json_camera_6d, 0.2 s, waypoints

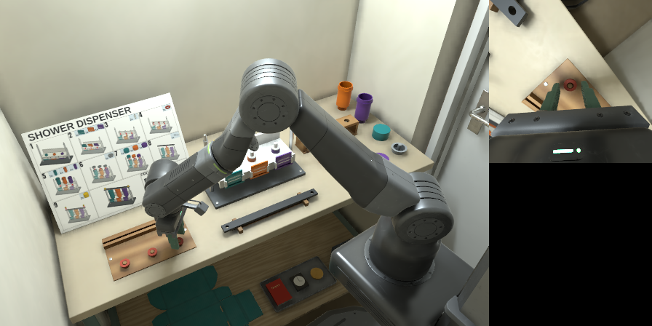R -182 203 1085, 3 74 67, -19 66 -72, 40. Base. Camera 907, -3 -74 -67
{"arm": {"position": [-0.182, 0.203, 1.085], "rotation": [0.982, 0.101, -0.159, -0.186, 0.664, -0.725], "gripper": 0.040}, "base": [0.000, 0.000, 0.000]}

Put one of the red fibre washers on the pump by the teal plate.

{"arm": {"position": [-0.181, 0.209, 1.091], "rotation": [0.982, 0.101, -0.159, -0.186, 0.663, -0.725], "gripper": 0.040}, "base": [0.000, 0.000, 0.000]}
